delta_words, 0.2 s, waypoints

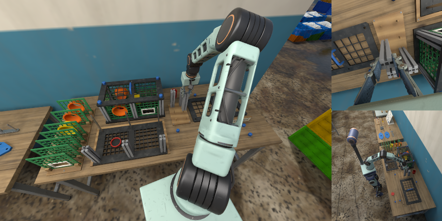R 140 612 660, -2 99 17, -99 1 -16, 31. Base. Head -20 50. Camera 818, 0 77 64, 100 0 0

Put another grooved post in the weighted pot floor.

R left 7 up 61 near 1 tipaway 0 close 14 B500500500
